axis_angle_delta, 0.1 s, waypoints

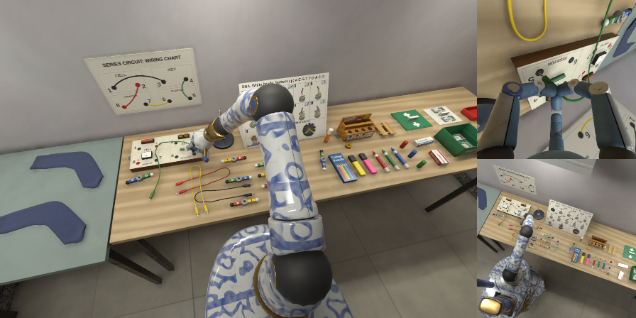R 664 186 76, 36 57 -74, 40 63 67, 2, tips 0 -9 131, 8 4 132, -9 5 132. Base. Head -14 53. Camera 12 133 813, 58 -15 -80, -24 -97 0

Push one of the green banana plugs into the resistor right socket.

position: 0.1 0.0 -0.5; rotation: -0.66 -0.69 0.30 0.9; gripper: 0.0; thumb: 0.0 0.0 0.1; index: -0.4 -0.1 -0.2; middle: 0.4 -0.1 -0.2
base: 0.0 0.0 0.0
head: -0.1 -0.2
